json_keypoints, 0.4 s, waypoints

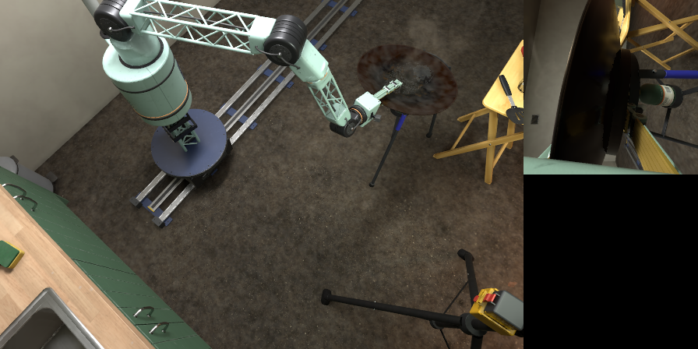R 847 -743 739, 99 3 -15, -15 0 -99, 39. Base. Camera -124 -1192 1981, 18 37 -91, 78 -61 -10
{"arm": {"points": [728.9, -746.3, 757.0, 851.9, -742.9, 768.6, 843.1, -742.9, 709.8]}, "base": [0.0, 0.0, 0.000]}

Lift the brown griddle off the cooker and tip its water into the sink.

{"arm": {"points": [726.2, -743.6, 756.9, 846.4, -741.5, 749.4, 843.4, -741.5, 729.1]}}
